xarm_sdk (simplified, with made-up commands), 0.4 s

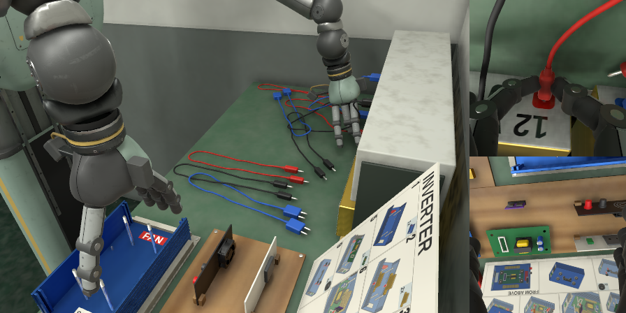R 471 -281 217, 0 0 -100, 0 100 0, 126, tips 0 -75 145, 23 74 147, 0 74 147, -23 74 147. L 655 381 38, 33 -6 -94, 0 100 -6, 6, tips 0 11 144, 23 -78 145, 0 -13 146, -23 -79 145. Base. Camera 759 -523 567, -38 73 -57, 91 41 -7
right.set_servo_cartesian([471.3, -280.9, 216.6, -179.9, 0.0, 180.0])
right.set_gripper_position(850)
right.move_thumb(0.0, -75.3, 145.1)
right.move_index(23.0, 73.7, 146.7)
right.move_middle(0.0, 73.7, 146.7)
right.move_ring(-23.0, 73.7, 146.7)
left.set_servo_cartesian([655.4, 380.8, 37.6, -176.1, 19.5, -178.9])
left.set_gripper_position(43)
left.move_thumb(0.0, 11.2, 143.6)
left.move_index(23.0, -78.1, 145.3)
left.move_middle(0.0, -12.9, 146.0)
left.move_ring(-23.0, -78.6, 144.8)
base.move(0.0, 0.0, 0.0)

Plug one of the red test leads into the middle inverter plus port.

right.set_servo_cartesian([473.6, -280.6, 215.5, -180.0, -0.1, 180.0])
left.set_servo_cartesian([671.8, 374.7, 40.4, -176.1, 20.1, -177.5])
left.set_gripper_position(0)
left.move_thumb(0.0, -20.1, 123.8)
left.move_index(23.0, -77.7, 145.4)
left.move_middle(0.0, 34.4, 109.3)
left.move_ring(-23.0, -77.2, 145.5)
base.move(-0.1, 0.0, 0.0)
